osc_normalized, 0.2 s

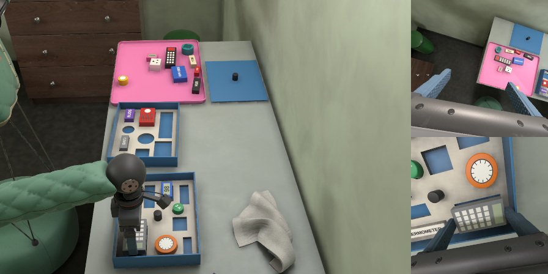R 595 -728 55, 0 0 -100, -7 -100 0, 97. L 584 383 479, 43 0 -90, 0 -100 0, 110. Base. Camera 659 -1447 966, 12 75 -65, 99 -14 2

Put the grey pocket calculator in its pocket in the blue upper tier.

[-0.001, 0.001, -0.052, 0.000, 0.000, 0.000, -0.58, 0.000, 0.000, 0.000, 0.000, 0.000, 0.000, -1.00, 0.000, 0.000, 0.000]
